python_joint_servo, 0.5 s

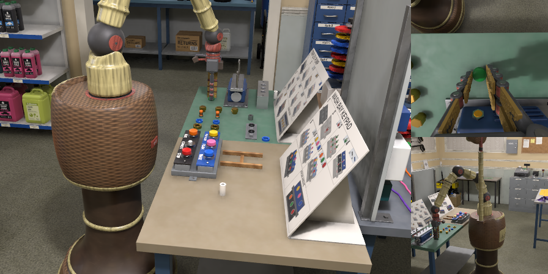R joints -59 20 39 90 0 30 48, 311 461 845, 0 0 -100, -18 98 0, 28. Torso joints 243. Base. Camera 736 -1305 1498, -22 87 -43, 97 26 2
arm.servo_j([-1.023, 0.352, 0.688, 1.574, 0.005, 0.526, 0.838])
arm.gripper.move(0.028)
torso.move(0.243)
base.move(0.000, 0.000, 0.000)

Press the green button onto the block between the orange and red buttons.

arm.servo_j([-1.021, 0.349, 0.689, 1.578, 0.006, 0.524, 0.836])
arm.gripper.move(0.001)
